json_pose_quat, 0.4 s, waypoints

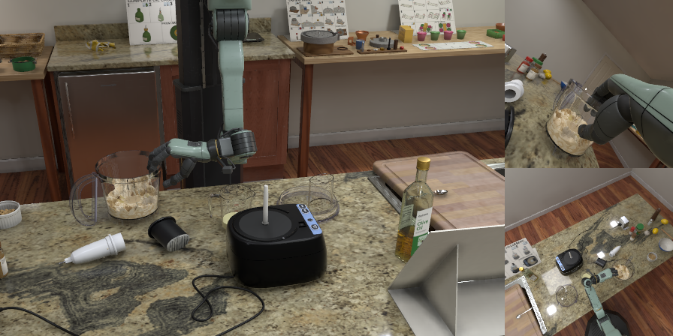R 411 -376 127, -26 -59 -76, -32 -69 65, 30, tips 19 31 149, 27 80 150, 5 81 150, -16 82 146. Base. Camera 1835 -788 873, -80 40 -44, 44 90 1
{"arm": {"position": [0.411, -0.376, 0.127], "rotation": [0.338, 0.917, -0.199, -0.069], "gripper": 0.030, "thumb": [0.019, 0.031, 0.149], "index": [0.027, 0.080, 0.150], "middle": [0.005, 0.081, 0.150], "ring": [-0.016, 0.082, 0.146]}, "base": [0.000, 0.000, 0.000]}

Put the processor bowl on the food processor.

{"arm": {"position": [0.429, -0.389, 0.127], "rotation": [0.324, 0.889, -0.304, -0.110], "index": [0.027, 0.081, 0.150], "middle": [0.005, 0.080, 0.150]}}
